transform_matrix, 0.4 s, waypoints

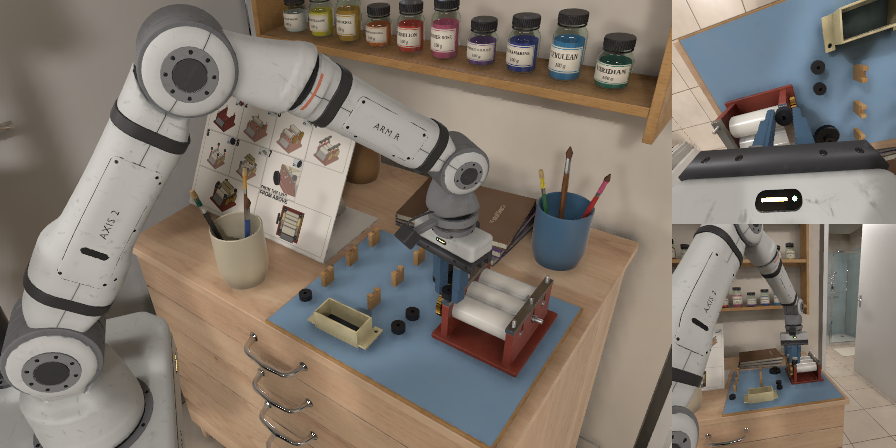R 615 6 116, 1 0 -100, -41 91 -1, 23. Camera 295 -613 722, 19 80 -57, 96 -27 -7
matrix: -0.911 -0.412 0.007 0.615 -0.412 0.911 -0.003 0.006 -0.005 -0.006 -1.000 0.116; gripper: 0.023

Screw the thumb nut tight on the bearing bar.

matrix: -0.864 0.503 0.005 0.614 0.503 0.864 0.000 0.007 -0.004 0.003 -1.000 0.116; gripper: 0.000
